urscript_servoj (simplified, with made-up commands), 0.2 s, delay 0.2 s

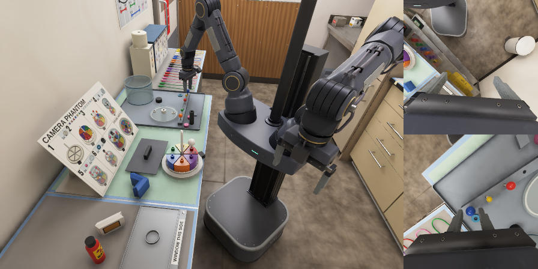R joints 63 14 -28 112 12 35 -23, 73 -563 69, 0 0 -100, 97 25 0, 37. L joints -17 5 -23 94 -18 80 -3, 397 323 308, 0 0 -100, 0 100 0, 110. Torso joints 574. Base. Camera 854 459 758, -52 -58 -63, -76 64 4
right: servoj([1.1081, 0.2530, -0.4929, 1.9598, 0.2073, 0.6179, -0.4025])
right: rq_move(170)
left: servoj([-0.3034, 0.0897, -0.4044, 1.6350, -0.3185, 1.3981, -0.0478])
left: rq_move(0)
set_torso([0.574])
set_base([0.000, 0.000, 0.0000])

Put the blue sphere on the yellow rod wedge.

right: servoj([1.1286, 0.2903, -0.4757, 1.9641, 0.2421, 0.5801, -0.4325])
